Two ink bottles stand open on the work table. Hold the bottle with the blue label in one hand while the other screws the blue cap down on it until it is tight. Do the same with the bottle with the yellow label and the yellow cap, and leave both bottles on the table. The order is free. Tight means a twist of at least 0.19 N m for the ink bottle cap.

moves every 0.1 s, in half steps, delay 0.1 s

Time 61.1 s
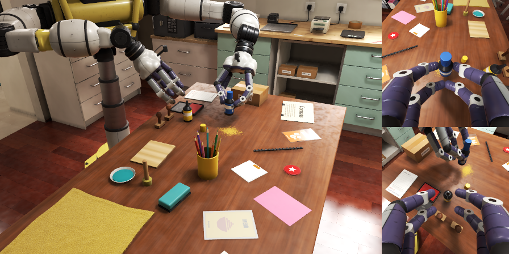C529 R479642591564576504505501400056t529459735i529541735m471541734r471459734e308572575 L545651576477574437405498532035t529530734i529470734m471490727r471510727e558584747

R509518497498510489500 L558534422497470495500
R504508503 L537550449497478495500
R502504500500500498500 L521558473497486495500
L508550489
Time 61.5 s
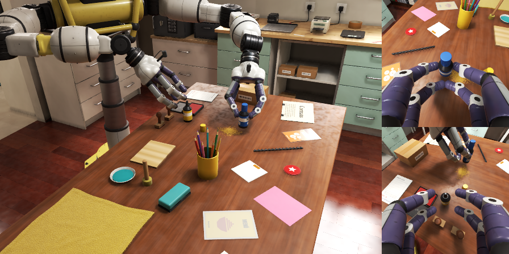C529 R481644591568573501501500400056t529459735i529541735m471541734r471459734e307573575 L554660564486574434402498519035t529531734i529470734m471490727r471510727e553588737

L503534496497496495500
L498522500
L496516499
hold
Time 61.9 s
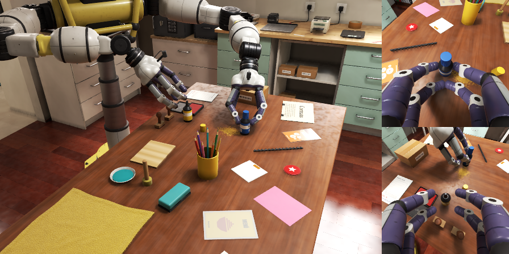C529 R481644591568573501501500400056t529459735i529541735m471541734r471459734e307574575 L555665564488573433401500517035t529531734i529470734m471490727r471510727e553590737

Lt500486496i500521493m500508497r500492497
Lt499500500i500500501m500501500r500499500
Lt500502500i500498500m500498500r500502500
Lt500504500i500496500m500496500r500504500
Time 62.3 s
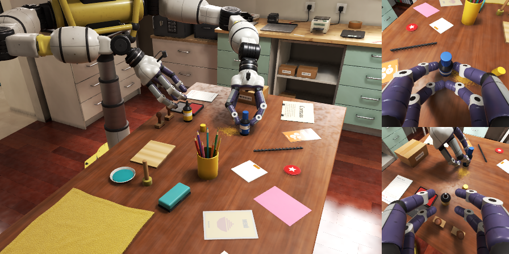C529 R481644591568573501501500400056t529459735i529541735m471541734r471459734e307574575 L554665564489573433401500517037t529532735i529469735m471489728r471511728e553590737

Lt500510499i500491499m500483502r500518502
Lt500520499i500481499m500471505r500530505
Lt500513500i500485500m500472506r500529506
Lt500505500i500491500m500480504r500520504
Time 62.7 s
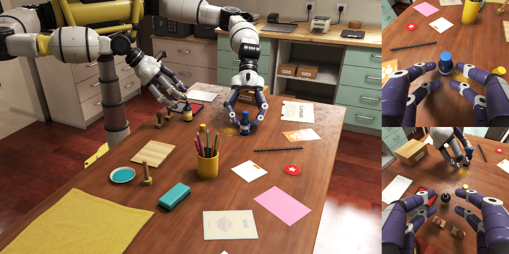C529 R481644591568573501501500400056t529459735i529541735m471541734r471459734e307574575 L554666564489573433401500517071t529550734i529453734m471463732r471536732e553590737

Li500499500m500490502r500515502
Lm500493501r500512502
Lm500494501r500511502
Lm500494501
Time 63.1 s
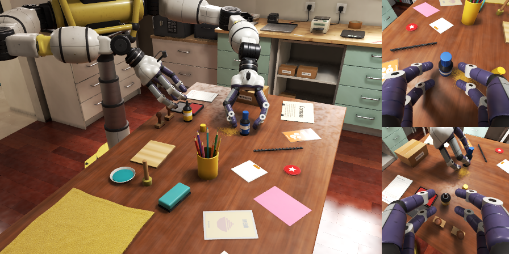C529 R481644591568573501501500400056t529459735i529541735m471541734r471459734e307574575 L554665564489573433401500517071t529548734i529452734m471453734r471548734e553590737

Lm500497501
hold
Lm500500501
Lr500503501
Lm500501500r500502501
hold
Lr500501500
L501494508m500501500r500500501
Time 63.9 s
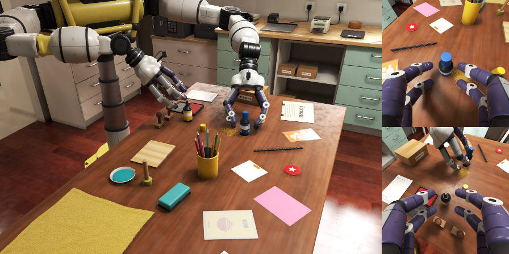C529 R481644591568573501501500400056t529459735i529541735m471541734r471459734e307574575 L554665564489573433401500517071t529548734i529452734m471451735r471551735e553590737

L504474525
L509442544t500499500i500503500m500504499r500496499
L510416561t500492499i500512498m500513498r500486497
L509402566504492501500t500496500i500504500m500504500r500494499
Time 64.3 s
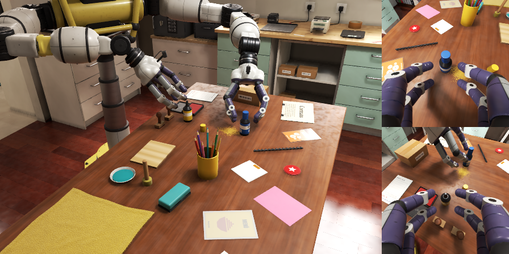C529 R481644591568573501501500400056t529459735i529541735m471541734r471459734e307574575 L556655572490573432401501516065t529546734i529455734m471456734r471547734e558585746

L501402569512480500500t500492499i500511498m500511498r500488498
L491414555518472501500t500499501i500499501m500498501r500500501
L486436538522468502500t500496500i500506499m500507499r500493499e496424487
L487464520522470502500t500500501i500498501m500497501r500502501
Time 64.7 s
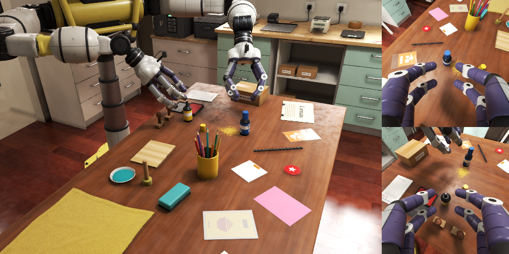C529 R481644591568573501501500400056t529459735i529541735m471541734r471459734e307574575 L555639583500577437400500500054t529541734i529461733m471461734r471539734e561574754

L490478512518478501500t500497499i500505499m500505499r500495499
L492484509514486500500t500501500i500497501m500497501r500502501
Lr500502501
L498498498504498501500
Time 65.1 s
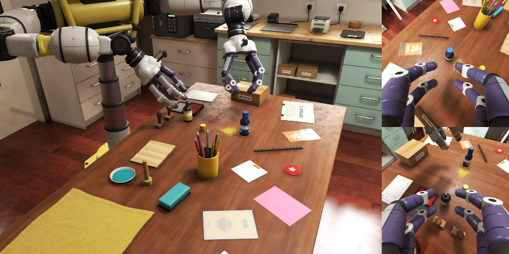C529 R481644591568573501501500400056t529459735i529541735m471541734r471459734e307574575 L554635587508584446401500485053t529540734i529461734m471462734r471539734e559565750

hold
L500498500
R504508501500502500500
R510524500500504500500
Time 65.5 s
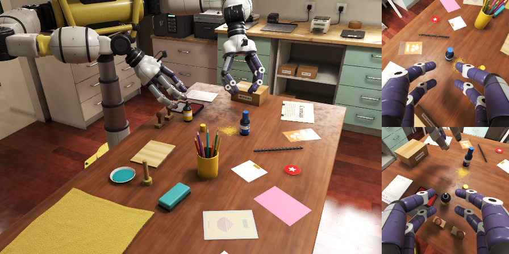C529 R481644591568573500501500400056t529459735i529541735m471541734r471459734e307574575 L554635586508584446401500485055t529540734i529460734m471460734r471540735e559564749

R514544500500504500500t500501500i500499500
R512554500500504500500
R508560501498504500500
R504560501
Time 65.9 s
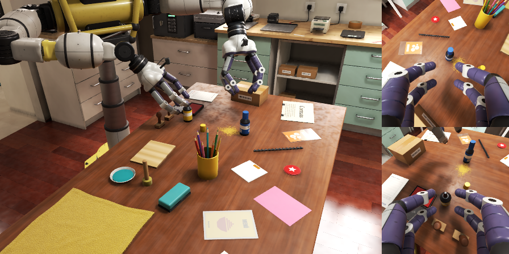C529 R484655591568574499498500400054t529460734i529540735m471541734r471459734e311579576 L554635586508584446401500485055t529540734i529460734m471460734r471540735e559564749

R500558500t500502500i500497500m500497500r500502500e502528502
R500546498t500505499i500493499m500493499r500507499e500522502
R500532500t500502500i500497500m500497500r500502500e498518502 L500500500
R498524502t500499500i500501500m500501500e502510500
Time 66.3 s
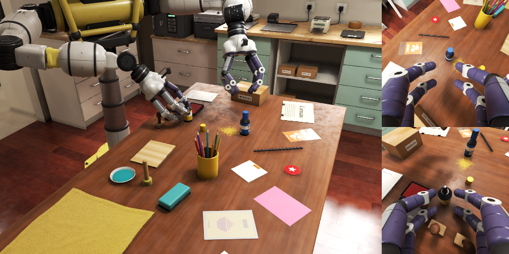C529 R484665591568573498498500400046t529463734i529536734m471536734r471464734e311585576 L554635586508584446401500485055t529540734i529460734m471460735r471540735e559564749

R500514500t500510501i500490501m500491501r500509501
Ri500489500m500489500r500510500
Rt500512500i500488500m500489500r500511501
Rt500500499i500500499r500505500
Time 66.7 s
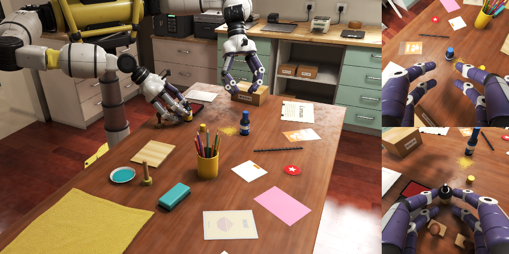C529 R484665591568573498497500400036t529470736i529532736m471528734r471471734e311585576 L554635586508584446401500485055t529540734i529460734m471460734r471540735e559565749

Rm500497500r500505500
Rt500512496i500483494m500489496r500512496
R498510498500500500500t500523492i500469489m500476490r500525490
Rt500531488i500457482m500465483r500535484
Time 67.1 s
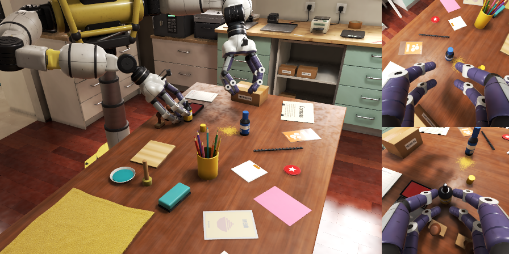C529 R484666591568573498497500400034t530470735i529531734m471516731r471483731e311585576 L554635586508584446401500485055t529540734i529460734m471460735r471540735e559565749

Rm500474487
Rt500529489i500460484m500483492r500518492
Rt500527490i500462485m500485494r500516493
Rt500526490i500463486m500486494r500515494
Rt500525490i500465486m500487494r500513494
Rt500524491i500466487m500488495r500512495
Rt499523491i500467488m500490495r500511495
Ri500468488r500510495
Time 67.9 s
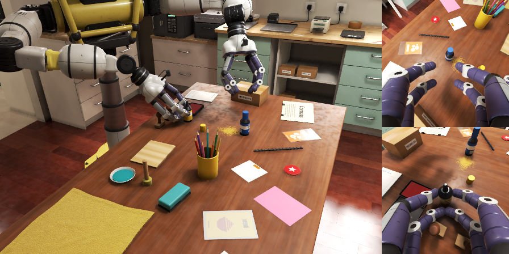C529 R484666591569572498498500400034t530471735i529530734m471509728r471489729e311585576 L554635586508584446401500485055t529540734i529460734m471460734r471540735e559565749

Rt499522492i500469489m500491496r500510496
R498500500t500522492r500509496
R498488500
R500468500 L489504494t500499500i500502499m500503499r500496499
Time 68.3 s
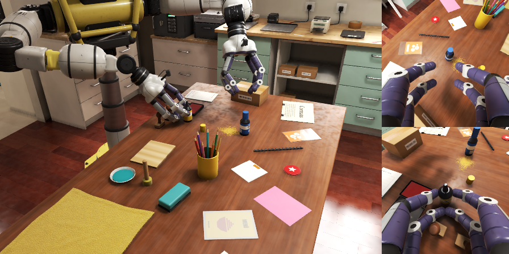C529 R484665591569573498497500400034t530471735i529531735m471509728r471489729e311585576 L554635586508584446401500485055t529540734i529460734m471460735r471540735e559565749

R500446500t500519493i500472490m500494497r500506497 L466508484502496500500t500493499i500512498m500513497r500487497
R500428500t500521492i500470489m500492496r500508496 L440514474504492501500t500498500i500504499m500504499r500495499
R500416498 L417520462504488499500t500491498i500514497m500514497r500486497
R498406502500496502500 L404526456506488499500t500502501i500495502m500494502r500506502e465492421
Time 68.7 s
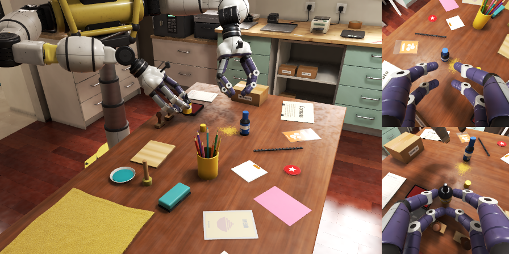C529 R484654591569573498497500400034t530471735i529531735m471510728r471489729e310580575 L546637582509585448402499482044t529536734i529467733m471468733r471532733e557565745

R491408505500492502500i500469489r500509496 L402526453506488499500i500495502e459488418
R483422507500480500500 L402524453504488501500r500510502
R465454512502466500500 L398528455504488501500
R455476513502456500500 L406526458504488501500
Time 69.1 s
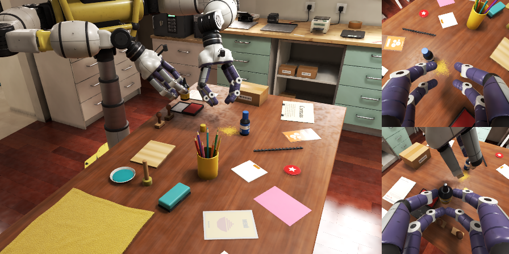C529 R481637592567574504507499400034t530471735i529531735m471510728r471489729e308570575 L526643573513587452404500473049t529537734i529463734m471463734r471537734e549563728

R453486514502454498500 L419522462504490501500
R455486517502454498500 L436516471504492501500
R456490519502452500500 L453512478
R459492515502456500500 L470506487500498500500
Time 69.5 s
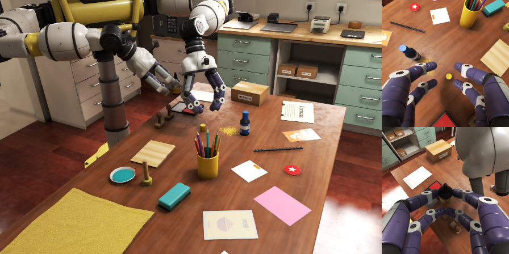C529 R471633597563573525538499408034t530471735i529531735m471510728r471489729e300576574 L510647566516588456406500466049t529538734i529463735m471463735r471538734e540564714

R465492514502462500500 L488502496
R472494511502470500500
R480496511502478500500
R487498506502486502500
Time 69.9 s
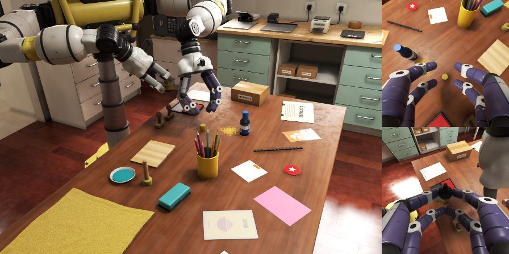C529 R463631600554573542562499421034t530471735i529531735m471510728r471489729e300582574 L508647564517588456406500465049t529538734i529463735m471463735r471538734e538564711

hold
L500500500
hold
hold
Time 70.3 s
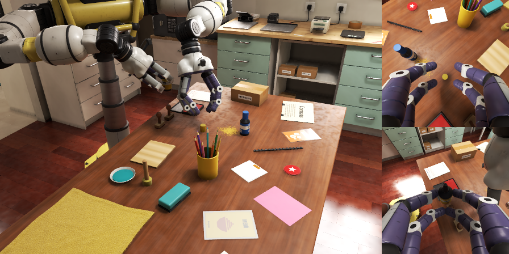C529 R462631601553573543564500423034t530471735i529531735m471510728r471489729e301582574 L508647564516588456406500465049t529538734i529463735m471463735r471538734e538564711

hold
L503518494
L506540489i500501500m500501500r500499500
L507560485t500497499i500506499m500506499r500495499e490522486
L507564485500500500500t500497500i500503500m500503500r500496500
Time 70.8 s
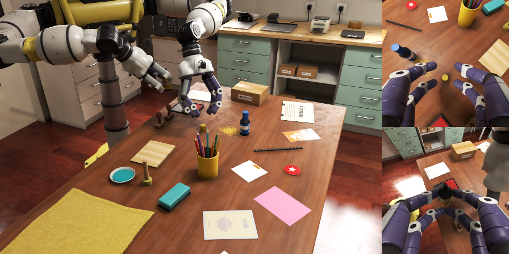C529 R462631601552573543564500423034t530471735i529531735m471510728r471489729e301582574 L509653563516588456406500465049t529538734i529463735m471463735r471538734e536567709

L504556488t500493498i500510497m500510497r500491497
L501548492t500497501i500501501m500501501r500498501
L503536494t500497500i500506499m500506499r500494499
L500526498t500492498i500513497m500513497r500487497
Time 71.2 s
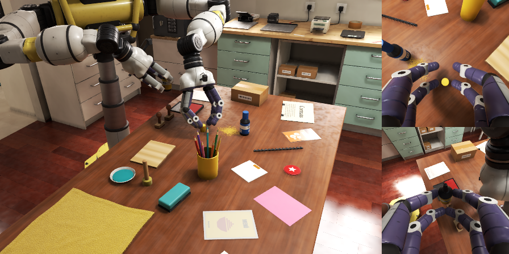C529 R462631601552573543564500423034t530471735i529531735m471510728r471489729e301582574 L510664561516589457406500465037t529532734i529470734m471469734r471531734e535573707

Lt500492501i500508501m500508501r500492501
L500502500t500496499i500505499m500505499r500496499
Lt500490497i500513495m500515495r500485495
Lt500482491i500527486m500529486r500471486
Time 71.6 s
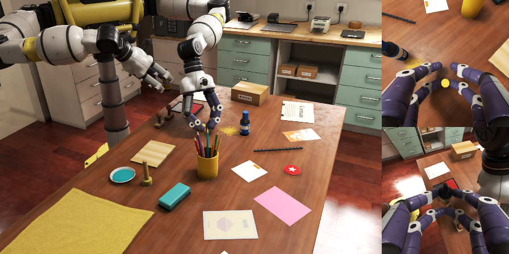C529 R462631601552573543564500423034t530471735i529531735m471510728r471489729e301582574 L510666560516588456406500465021t529525733i529479733m471477733r471524733e535573707

Lt500481491i500527486m500531485r500469485
Lt500489495i500516492r500470486
Lt500496498i500506498m500523490r500477490
Lt500503501i500498502m500515494r500485495
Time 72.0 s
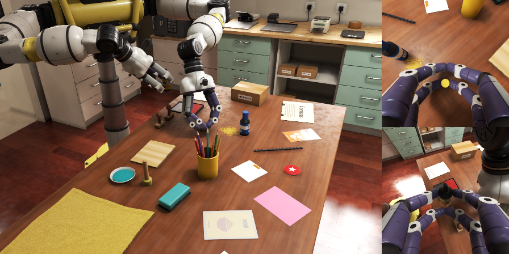C529 R462631601552573543564500423034t530471735i529531735m471510728r471489729e301582574 L510666560516588456406500465000t529514728i529493726m471478732r471522732e535573707

Lt500508503i500490505m500507498r500493498
Lt500513504i500482506m500499500r500501500
Lt500509503i500487504m500502499r500498499
Lt500494498i500507497m500516494r500484494
Lt500481492i500526488m500530486r500470487
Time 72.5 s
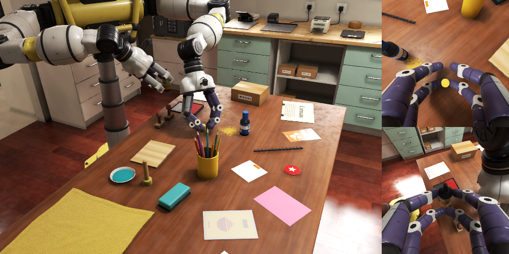C529 R462631601552573543564500423034t530471735i529531735m471510728r471489729e301582574 L510666560516588456406500465021t529526732i529479731m471477733r471524732e535573707

Lt500481492i500527488m500531486r500469486
Lt500489495i500516492m500530486
Lt500497499i500505498m500523490r500477490
Lt500503501i500497501m500515494r500485494
Lt500509503i500489504m500507497r500493497
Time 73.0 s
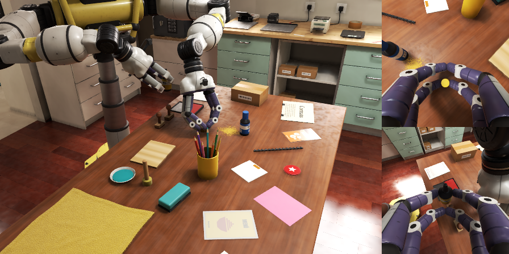C529 R462631601552573543564500423034t530471735i529531735m471510728r471489729e301582574 L510666560516588456406500465000t529514728i529493726m471478732r471522732e535573707

Lt500513505i500482507m500499501r500501501
Lt500509503i500487505m500502499r500499499
Lt500494498i500507497m500516494r500484494
Lt500480491i500527487m500530486r500470486
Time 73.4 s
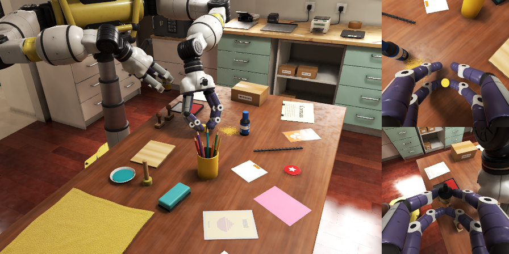C529 R462631601552573543564500423034t530471735i529531735m471510728r471489729e301582574 L510666560516588456406500465022t529526732i529478732m471477732r471524732e535573707

Lt500481492i500527487m500530486r500469486
Li500516493r500471487
Lt500497500i500505499m500523491r500478491
Lt500503502i500497502m500515495r500486495
Lt500509503i500489504m500507498r500493498
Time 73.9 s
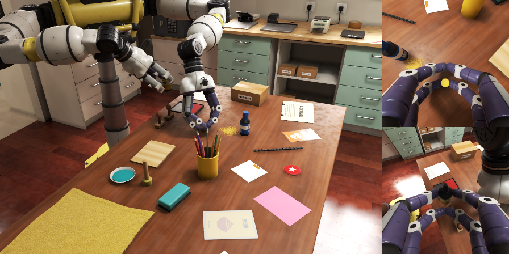C529 R462631601552573543564500423034t530471735i529531735m471510728r471489729e301582574 L510666560516588456406500465000t529514728i529494726m471478732r471522731e535573707

Lt500513504i500482506m500499500r500502501
Lt500509503i500487505m500502499r500499500
Lt500494498i500507497m500516494r500484494
Lt500480492i500527488m500530487r500470487
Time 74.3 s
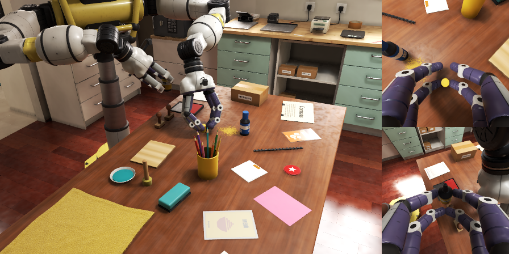C529 R462631601552573543564500423034t530471735i529531735m471510728r471489729e301582574 L510666560516588456406500465022t529526732i529478732m471477732r471524732e535573707

Lt500481492i500527487m500530486r500470486
Li500516492
Lt500497499i500505498m500522490r500478490
Lt500503501i500497502m500515494r500486494
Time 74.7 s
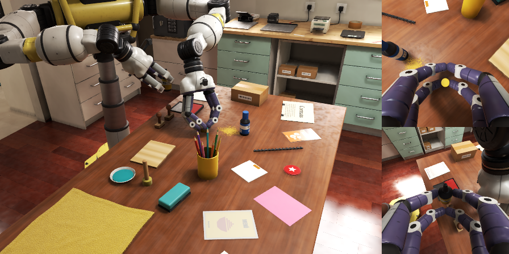C529 R462631601552573543564500423034t530471735i529531735m471510728r471489729e301582574 L510666560516588456406500465000t529514728i529494725m471479732r471522732e535573707

Lt500509503i500489505m500507498r500493498
Lt500513505i500482507m500499501r500501501
Lt500509504i500487505m500501500r500499500
Lt500494498i500507497m500516494r500484494
Lt500480491i500527487m500530486r500470486
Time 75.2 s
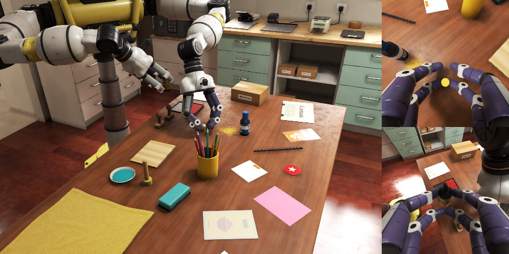C529 R462631601552573543564500423034t530471735i529531735m471510728r471489729e301582574 L510666560516588456406500465022t529526733i529479732m471477733r471524733e535573707

Lt500481492i500527487m500530486r500470486
Li500516492
Lt500497499i500505498m500522490r500478490
Lt500503501i500497501m500515494r500486494
Lt500509503i500489505m500507498r500493498
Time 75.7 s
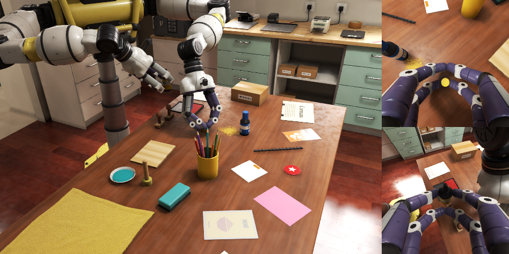C529 R462631601552573543564500423034t530471735i529531735m471510728r471489729e301582574 L510666560516588456406500465000t529515728i529493726m471479732r471522732e535573707

Lt500514505i500482507m500498501r500501501
Lt500509504i500487505m500501500r500499500
Ri501469488 Lt500494498i500508497m500516494r500484494
Lt500480491i500527487m500530486r500470486
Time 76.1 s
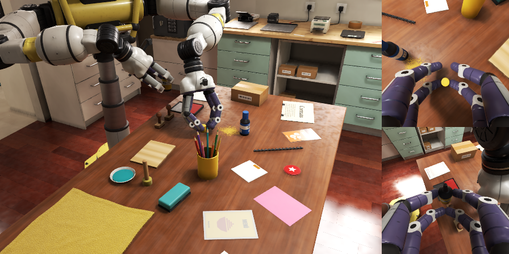C529 R462631601552573543564500423034t530471735i529531735m471510728r471489729e301582574 L510666560516588456406500465019t529525732i529480731m471478732r471523732e535573707

Lt500481492i500527488m500530486r500470486
Li500516492
Lt500497499i500505498m500522490r500478490
Lt500503501i500497501m500514494r500486494
Lt500509503i500489505m500506498r500494498
Lt500513505i500482507m500498501r500502501
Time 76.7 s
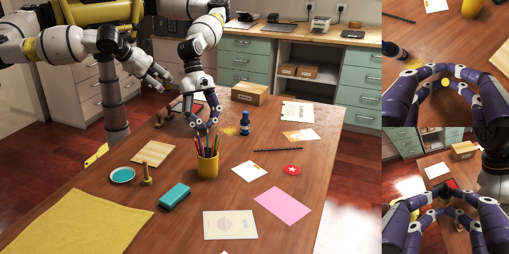C529 R462631601552573543564500423034t530471735i529531735m471510728r471489729e301582574 L510666560516588456406500465000t529515728i529493726m471479732r471522732e535573707

Lt500509504i500487505m500501500r500499500
Lt500494498i500507497m500516494r500484494
Lt500480491i500527487m500530486r500470486
Lt500481491i500527487m500530485r500470486
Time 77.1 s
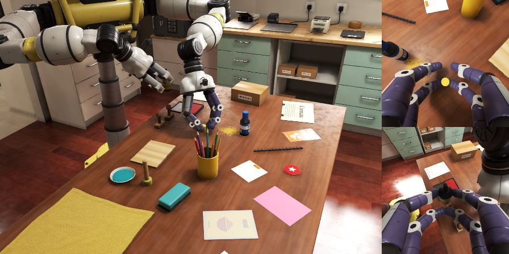C529 R462631601552573543564500423034t530471735i529531735m471510728r471489729e301582574 L510666560516588456406500465011t529521731i529484730m471479732r471522732e535573707

Ri501469488m500491496 Lt500489495i500516492m500529486
Ri501469488 Lt500495498i500508497m500525489r500475489
Ri501469488 Lt500501501i500500501m500517493r500483493
Ri501469488 Lt500507503i500492504m500509497r500490497
Ri501469488 Lt500512505i500485506m500501500r500498500
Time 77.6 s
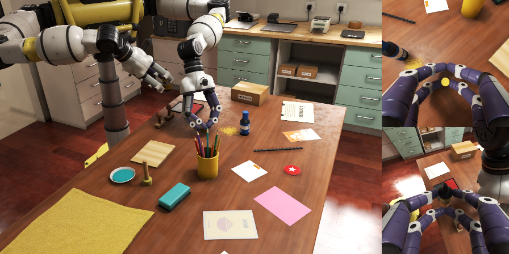C529 R462631601552573543564500423034t530471735i529531735m471510728r471489729e301582574 L510666560516588456406500465000t529515728i529493726m471479732r471522732e535573707

Ri501469488 Lt500515505i500480507m500495502r500505502
Ri501469488 Lt501500500i500499500m500510496r500490496
Ri501469488 Lt500485494i500520491m500524490r500476490
Ri501469488 L500496500t500478491i500530486m500531486r500469486
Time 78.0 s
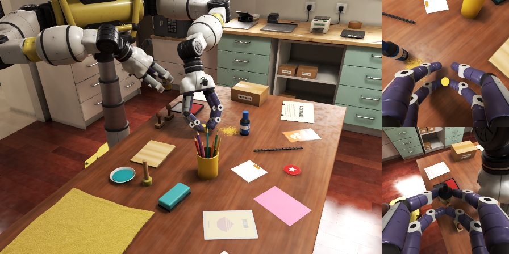C529 R462631601552573543564500423034t530471735i529531735m471510728r471489729e301582574 L510666560516588456406500465010t530521731i529485729m471479732r471522732e535573707

Ri501469488 L500482500i500521490r500471487
Ri501469488 L500462500t500495498i500508497m500525489r500475489
Ri501469488 L497440504500502500500t500501500i500499500m500517493r500483493
Ri501469488 L494424509500504500500t500506503i500492504m500509497r500491497
